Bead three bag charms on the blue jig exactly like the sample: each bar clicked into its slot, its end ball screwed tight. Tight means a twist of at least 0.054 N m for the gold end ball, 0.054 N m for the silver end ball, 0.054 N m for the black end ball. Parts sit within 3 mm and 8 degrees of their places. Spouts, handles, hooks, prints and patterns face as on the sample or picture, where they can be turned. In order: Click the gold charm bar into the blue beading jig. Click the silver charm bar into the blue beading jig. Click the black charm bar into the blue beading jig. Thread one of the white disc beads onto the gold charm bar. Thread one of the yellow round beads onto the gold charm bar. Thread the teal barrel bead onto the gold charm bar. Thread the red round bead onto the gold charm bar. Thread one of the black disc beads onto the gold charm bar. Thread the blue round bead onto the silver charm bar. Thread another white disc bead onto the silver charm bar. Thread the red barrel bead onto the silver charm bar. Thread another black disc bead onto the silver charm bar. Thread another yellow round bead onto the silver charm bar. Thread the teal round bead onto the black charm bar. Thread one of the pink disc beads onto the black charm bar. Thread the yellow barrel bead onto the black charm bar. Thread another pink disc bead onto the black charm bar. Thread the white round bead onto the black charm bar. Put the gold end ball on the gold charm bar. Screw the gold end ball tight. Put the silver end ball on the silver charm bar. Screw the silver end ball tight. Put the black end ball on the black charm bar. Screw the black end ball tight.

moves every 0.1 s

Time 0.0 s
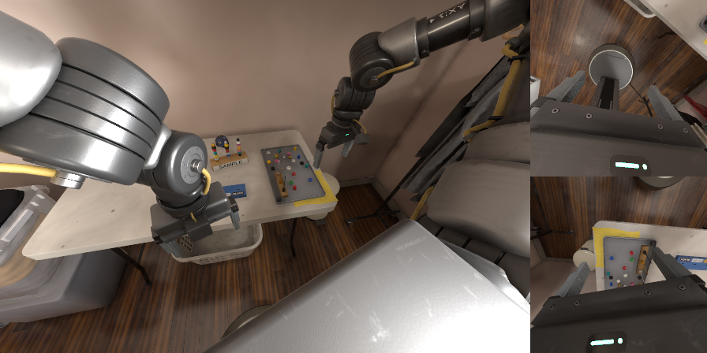C546 R551601364500600500412500453110e592495331 L468590292500600500588500547110e426479265

hold
R500498500 L500498500
R500492500e500493500 L500492500e500493500
R500485500e500485500 L500485500e500484500
R500477499e500477500 L500477500e500477500
R500472499e500474498 L499472499e499474498
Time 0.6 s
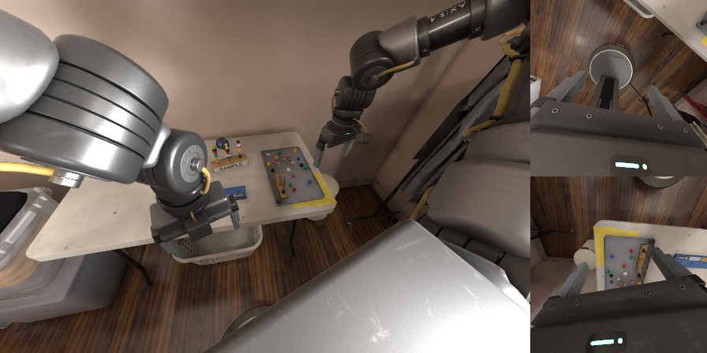C546 R551600364500600500412500453110e592495331 L468590292500600500588500547110e426479264

R500470499e500473497 L500470500e498473497
R499473500e500475499 L500474500e499475498
R500477500e500477500 L500477500e500477500
R500479500e500478501 L500479500e500478501
R500477500e500477500 L500477500e500477500
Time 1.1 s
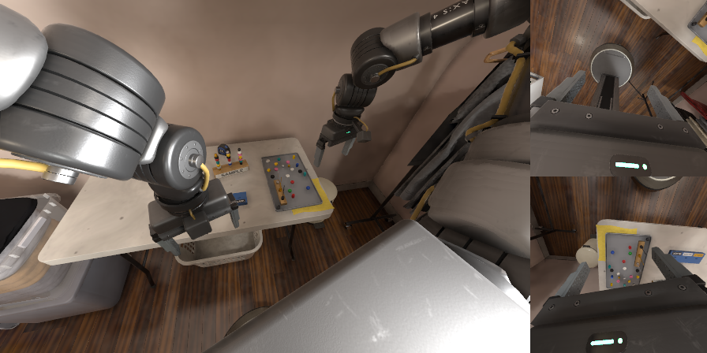C546 R551599363500600500412500453110e593494330 L468588292500600500588500547110e425478264

R500477500e500477500 L500477499e500477500
R500477500e500477500 L499477499e500477500
R500478500e500478501 L499478499e500478501
R499479500e500478501 L500480500e501478502
R500484500e499480504 L500484500e502480505
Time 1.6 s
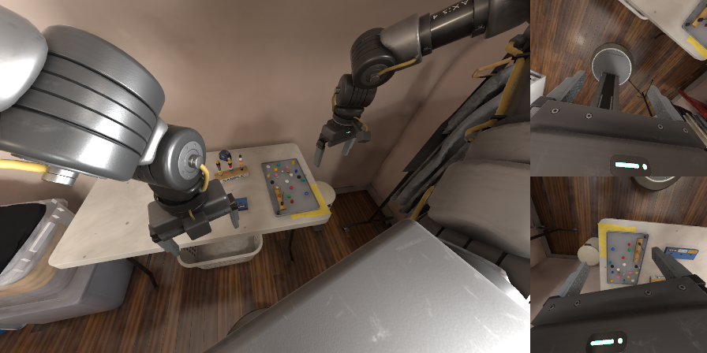C546 R551599364500600500412500453110e593494331 L468589292500600500588500547110e425478264

R500491500 L500491500
hold
L500500500
hold
hold
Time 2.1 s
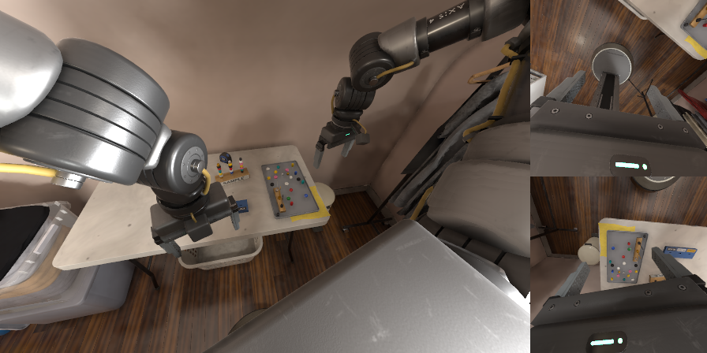C546 R551601364500600500412500453110e592495331 L468590292500600500588500547110e426479265

hold
B502500501
B510500505
B523500511
B538501519
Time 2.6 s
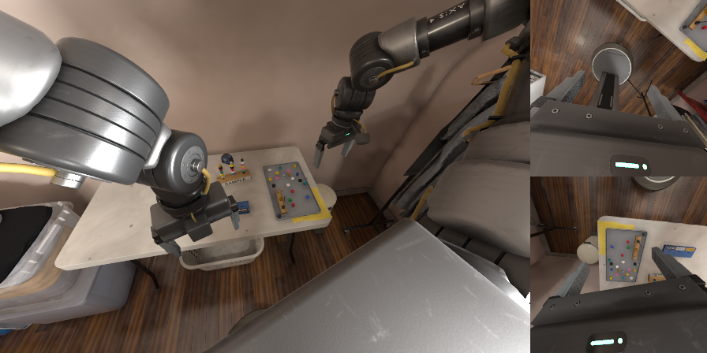C546 R551600364500600500412500452110e590495334 L468590292500600500588500547110e424479267

B550501525
B558501528
R496501503 B563502529
L499500500 B563502531
B559502529
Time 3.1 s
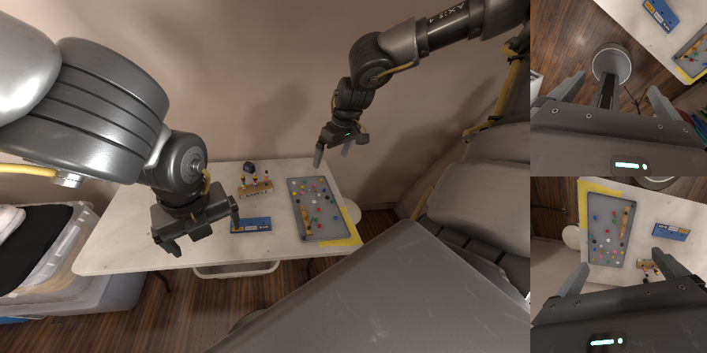C546 R551601363500600500412500452110e592495331 L468590292500600500588500547110e426479264

B551501523
B540501518
R503499497 B527500512
hold
hold
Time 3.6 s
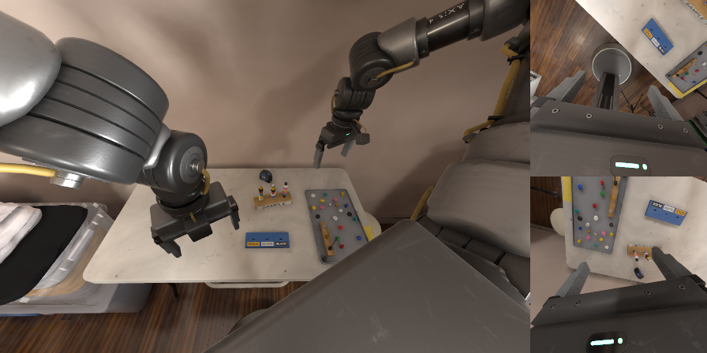C547 R552601363501600499412500453110e593495330 L468591291500600499588500547110e427479263

hold
hold
hold
hold
hold
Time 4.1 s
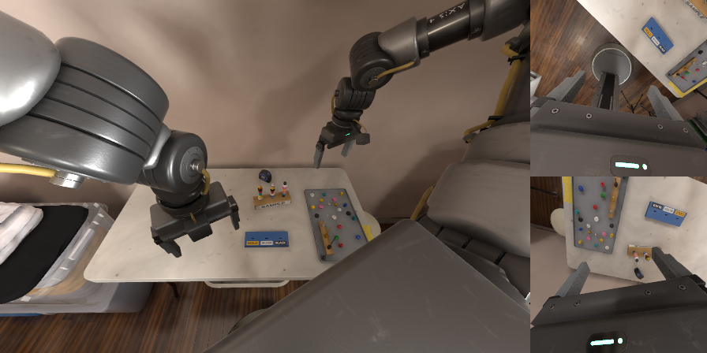C546 R551601364500600500412500452110e592495332 L468590292500600500588500547110e426479265

R500499499
hold
hold
hold
hold
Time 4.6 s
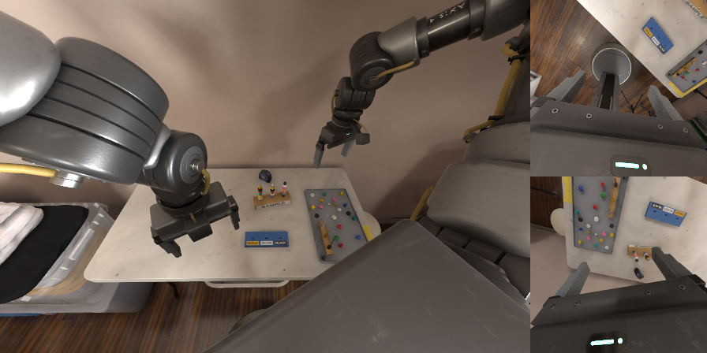C546 R551600364500600500412500452110e592495332 L468590292500600500588500547110e425479265

R501500501
R506498502501499500500
R513497504502497500500
R520496506503495500500
R527495508504493499500
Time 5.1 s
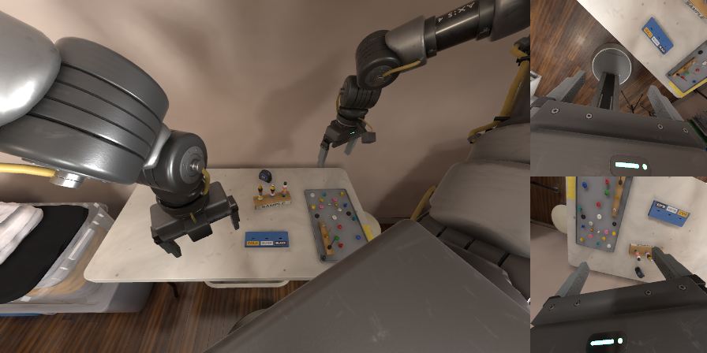C546 R556600365500600502414501449110e596495329 L468590292500600500588500547110e426479265

R533495509505492499500e521499483
R539495509505490499500
R544496507505489498500
R547499504505487498500
R549503501505485497500
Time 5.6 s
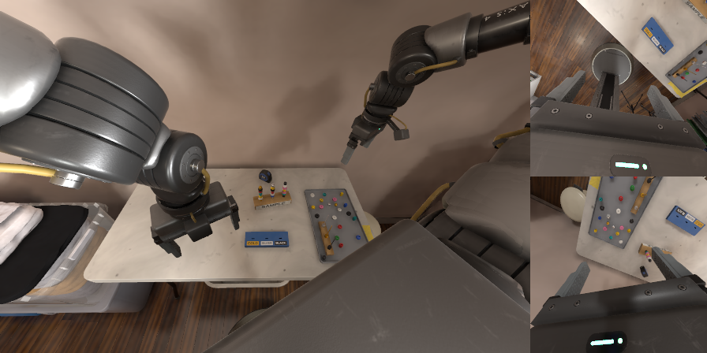C546 R575598369501599510424507435110e609497320 L468590292500600500588500547110e426479265

R550508497504482497500
R549513494503481497500e534521475
R546518491502479497500e534527477
R542524488501476496500e533532479
R537530485499473496500e530534482
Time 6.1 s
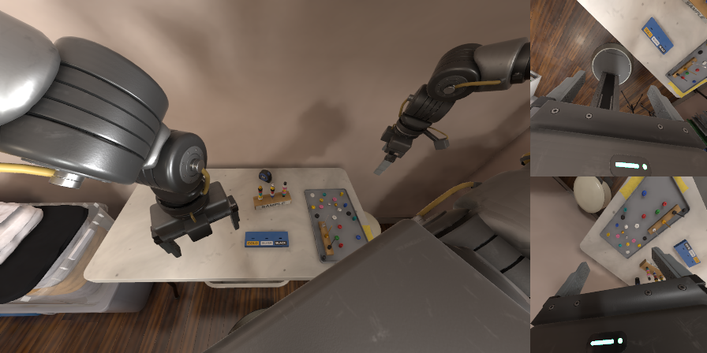C546 R596604366500599515447513416110e626508308 L468590292500600500588500547110e426479265

R529534484498472496500e526537486
R522537484498470497500e522538489
R514540485497468497500e519542494
R508540486497466497500e515540497
R501540487497465497500e511539501
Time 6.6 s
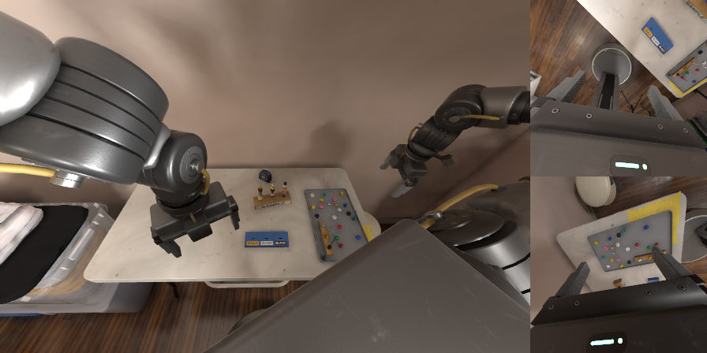C546 R608623358498599511500511401110e637528303 L468590292500600500588500547110e426479265

R497537489497464498500e507536504
R493534491497465498500e504534507
R491530493497466498500e500532511
R489527495497467497500e499528512
R489523497498469498500e496524513
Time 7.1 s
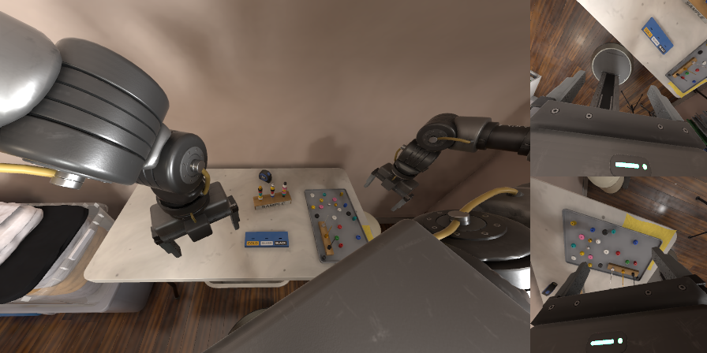C546 R606639354497600504551506414110e638544307 L468590292500600500588500547110e426479265

R489520499498471498500e496520513
R491515500499475498500e495515512
R492511500499478498500e495511511
R494509500499482498500e496508509
R495506500499487499500e497506507
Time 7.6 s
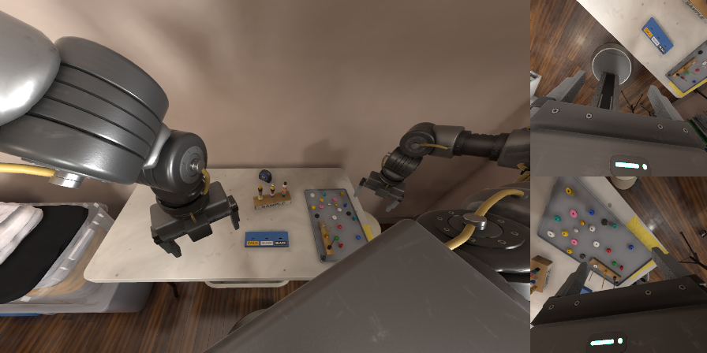C546 R601647354499600501584501445110e636551312 L468590292500600500588500547110e426479265

R497504500500492499500e498504505
R498501500500496500500e499502502
Re500500500
hold
R500500500
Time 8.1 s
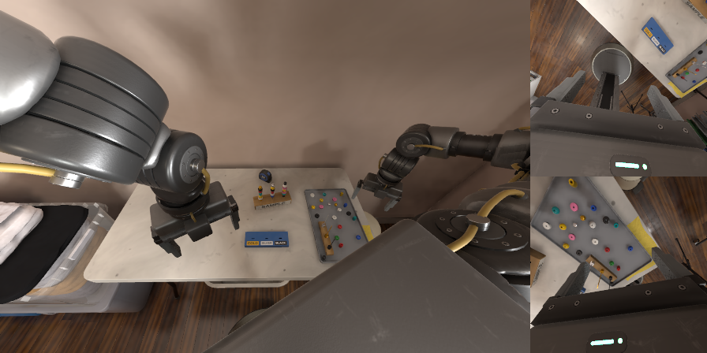C546 R600648354500600500589500454110e635552313 L468590292500600500588500547110e426479265

hold
R499500499500500500460
R492503496500497500460
R483507492500493500460
R469512487500488500460
R459516482500484500460
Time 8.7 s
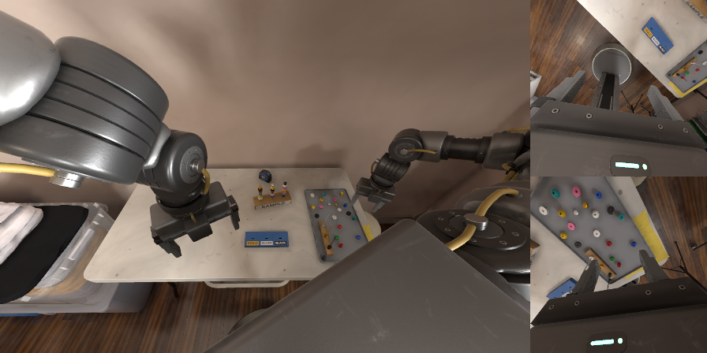C546 R592652351500600500593500464065e634554316 L468590292500600500588500547110e426479265

R451518479500481500460
R449519478500480500466
R450519479500480500500e474524531
R454518480500481500500e472524530
R464514485500486500500e476519524
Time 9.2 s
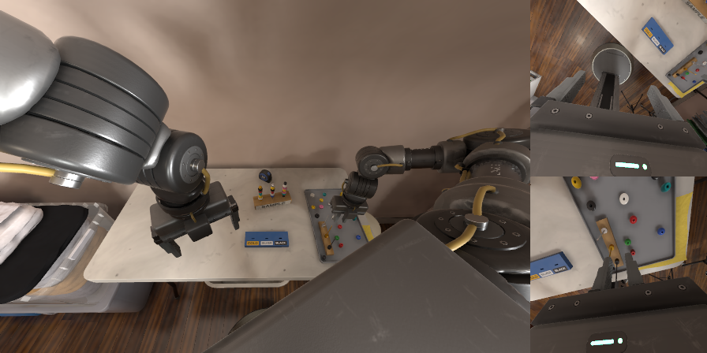C546 R569661340500600500600500496023e623564329 L468590292500600500588500547110e426479265

R475510488500490500500
R488504494
R496501497
hold
hold
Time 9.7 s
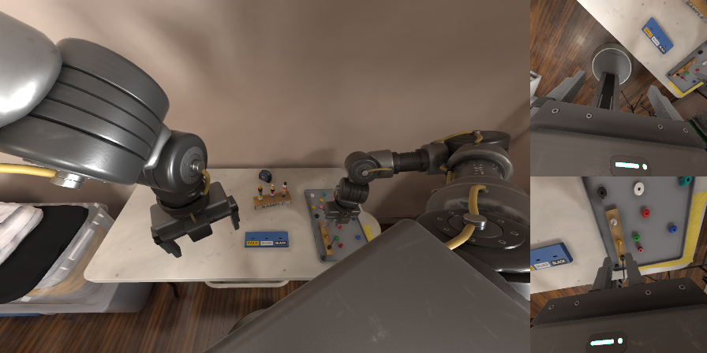C546 R564663338500600500600500502023e619568333 L468590292500600500588500547110e426479265

R500500500
R500504500
R500512500
R500523500
R500533500
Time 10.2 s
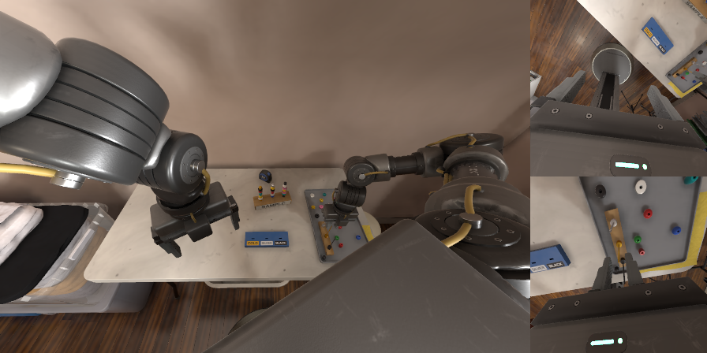C546 R564669338500600500600500502023e618570334 L468590292500600500588500547110e426479265

R501539500
R500540500
R500533500
R500523500
R500513500
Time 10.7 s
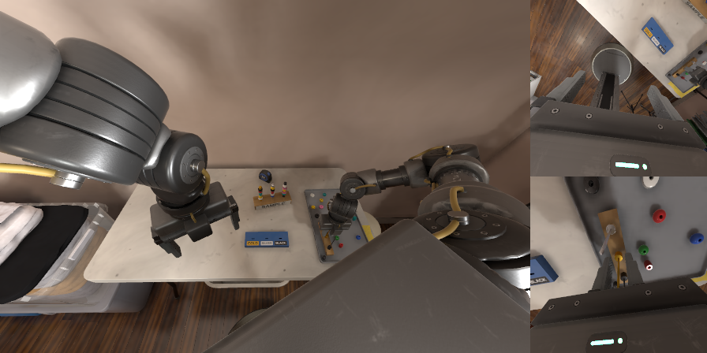C546 R565685338500600500600500502023e615579334 L468590292500600500588500547110e426479265

hold
hold
hold
R500499500500500500477
hold
hold
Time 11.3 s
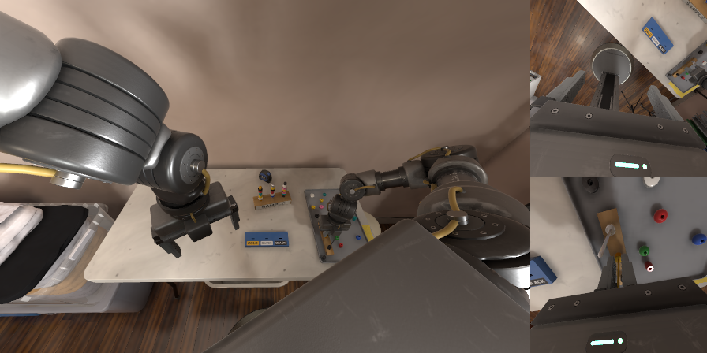C546 R564686338500600500600500502004e614580334 L468590292500600500588500547110e426479265

hold
hold
hold
R500492500
R500483500500499500500
R498471500500494500500
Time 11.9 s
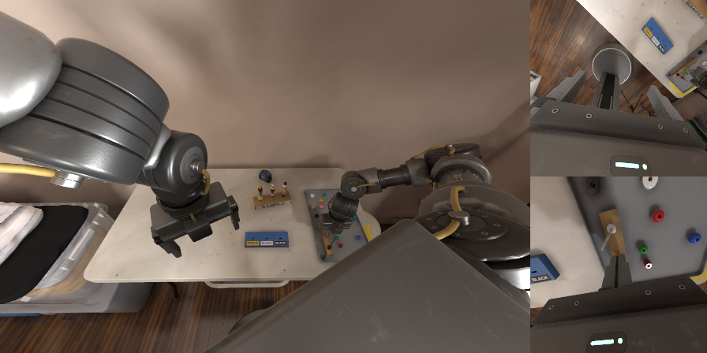C546 R564681338500600500600500503002e615578334 L468590292500600500588500547110e426479265

R496465499500487500500
R488464500500482500500
R478470499500481500500e487493514
R467482499500480499500
R462494499500480499500
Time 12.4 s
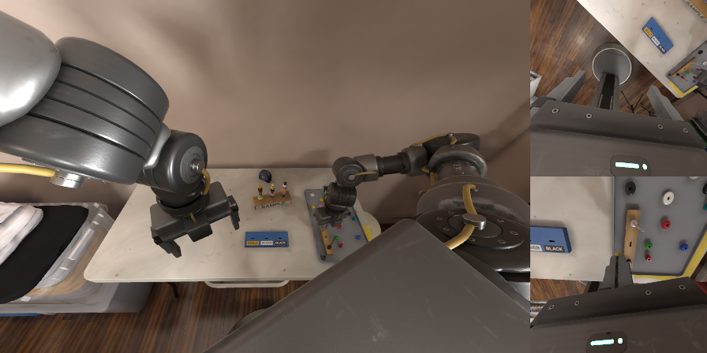C546 R556668338500600501596500530002e612573338 L468590292500600500588500547110e426479265

R458502499499479500500
R458505499499479500500e458512524
R458506499500480500500e455507525
R459506499501480500500e453502524
R459506499500480500500e453502521
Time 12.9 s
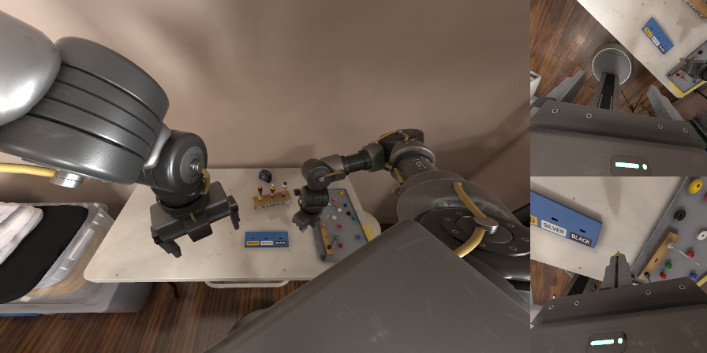C546 R536670337500600500579500561002e591579350 L468590292500600500588500547110e426479265

R459505499500480500500e454503517
R458506498500480500500e452500516
R458506498500480500500e451500513
R459506499500480500500e453500510
R459506499500480500500
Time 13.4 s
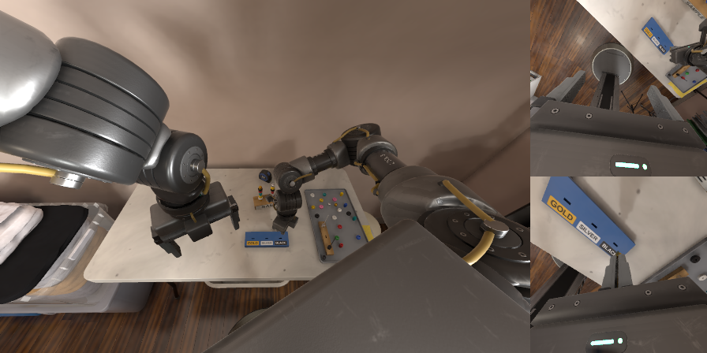C546 R514674337500600500551500586002e567579357 L468590292500600500588500547110e426479265

R459505499500480501500
R459505499500480501500
R459506499500480500500
R458506499501480500500
R459507499501480500500
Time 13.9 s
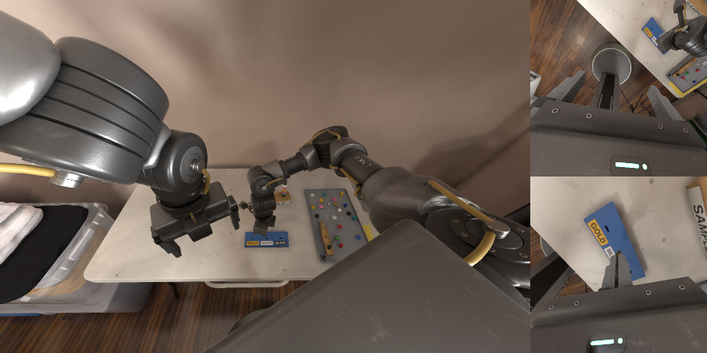C546 R496676337500600500523500597002e546582357 L468590292500600500588500547110e426479265

R462508499500481501500
R473511499500485500500
R486512499500489500500
R495509499
hold
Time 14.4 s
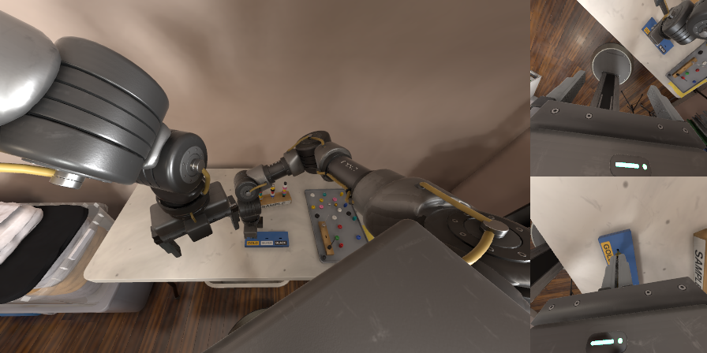C546 R484681336500600500499500600002e535584355 L468590292500600500588500547110e426479265

hold
hold
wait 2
R501501499
R501503499
R501505499
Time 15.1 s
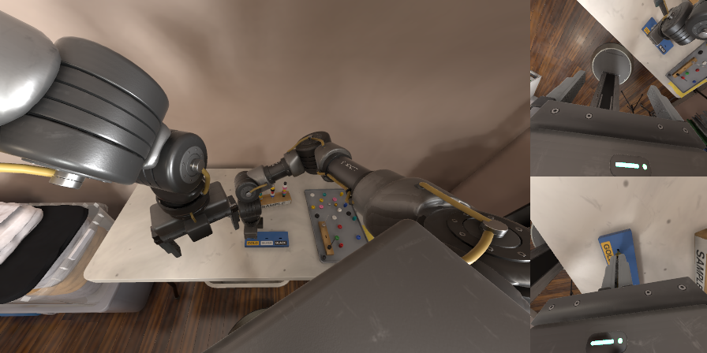C546 R484682336500600500500500600002e535585355 L468590292500600500588500547110e426479265

R500505500
R500505500
R500505500
R500506500
R500506500
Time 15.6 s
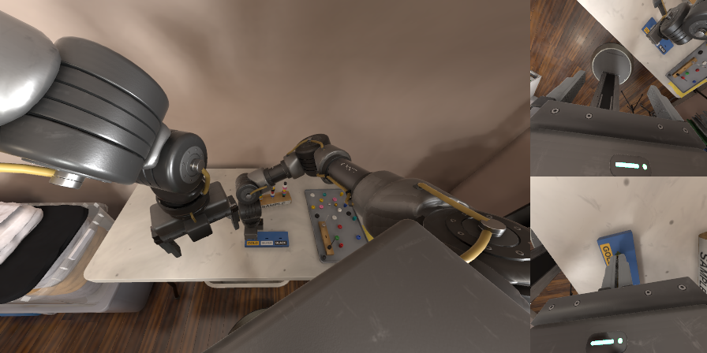C546 R484685336500600500500500600002e535586354 L468590292500600500588500547110e426479265

R500506500
R500505500
R500506499
R500508499
R500510499
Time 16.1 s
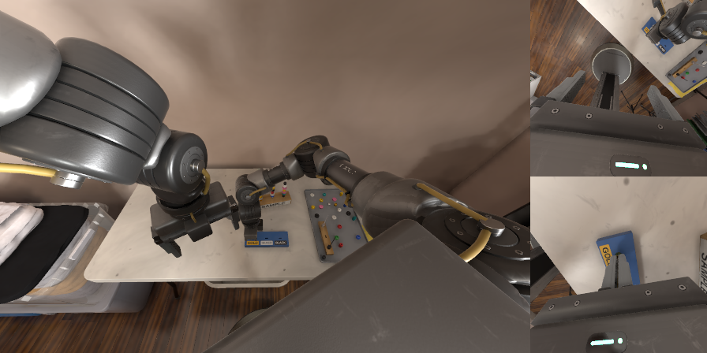C546 R484686337500600501500499600002e534588354 L468590292500600500588500547110e426479265

R500512500
R501514500
R501513500
R500501501
hold
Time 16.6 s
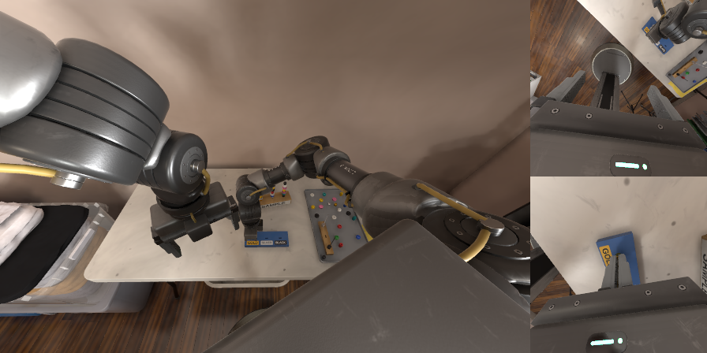C546 R484686337500600500500500600002e534588354 L468590292500600500588500547110e426479266

R500501500
hold
hold
hold
R501501500
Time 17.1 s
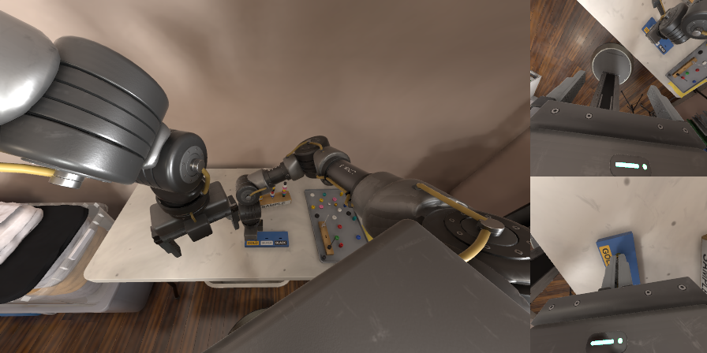C546 R484686336500600500500500600002e534588354 L468590292500600500588500547110e426479265

hold
hold
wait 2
R501501500500500500512
hold
hold
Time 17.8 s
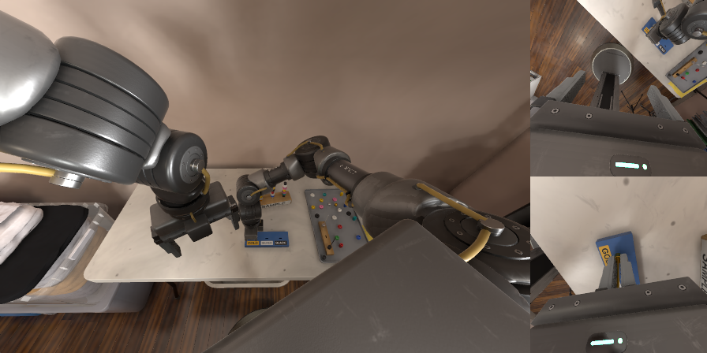C546 R484686336500600500500500600014e535588354 L468590292500600500588500547110e426479265

hold
R500496498500500500510
R500488498
R500474500
R500459501
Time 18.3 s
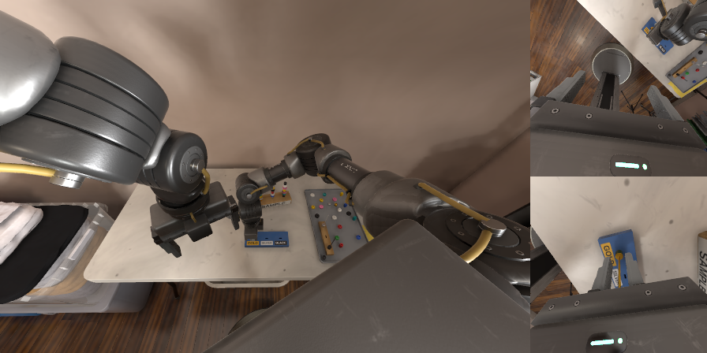C546 R484682336500600500500500600024e535585355 L468590292500600500588500547110e426479265

R500449501e496457512
R502447500500501499500e495447513
R508452501500506499500e500448511
R517462502499514499500e511461508
R527474505499520500500e523468507
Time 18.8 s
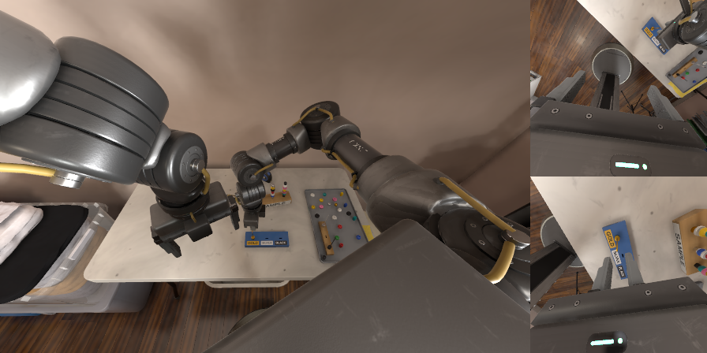C546 R486660336500600501505499600024e537564360 L468590292500600500588500547110e426479265

R535488506499521500500e532480506
R539497508500521500500
R540502507500521500500
R539503507500522500500
R539505507500522500500
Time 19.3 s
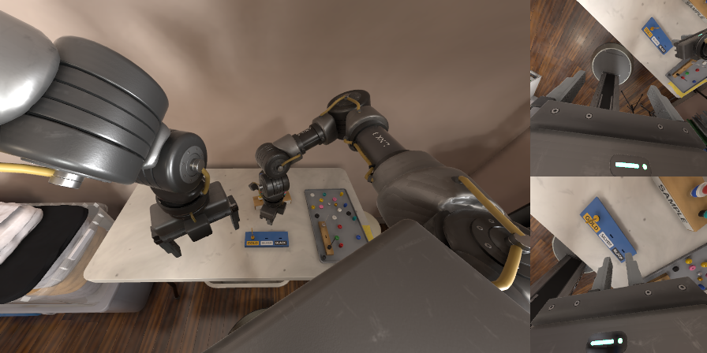C546 R505656340499600500543500590024e555559362 L468590292500600500588500547110e426479264

R539505507500521499500
R540505507500521499500
R540504507500521500500
R540505507500521500500
R540505507500521500500
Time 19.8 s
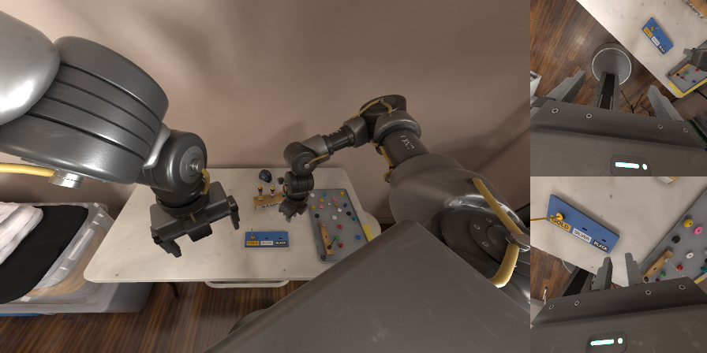C546 R525658343500600500573500569024e576561359 L468590292500600500588500547110e426479265

R540504507500522500500
R539504507500522500500
R539504507500521500500
R539505507500521500500
R540504508500521500500
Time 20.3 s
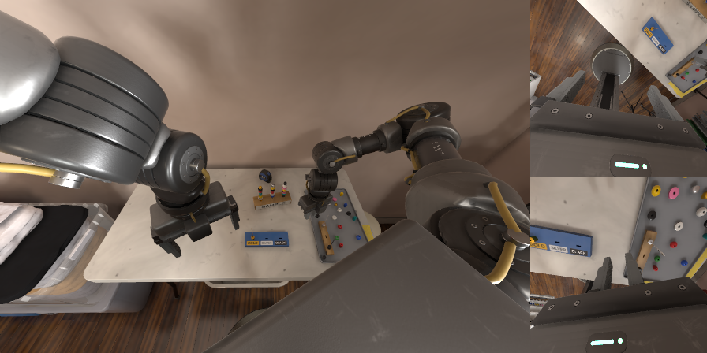C546 R544661347500600500593500538024e597561350 L468590292500600500588500547110e426479265

R539504507500521500500
R539504507500521500500
R535504506500519500500
R527503505500515500500
R517502504500509500500
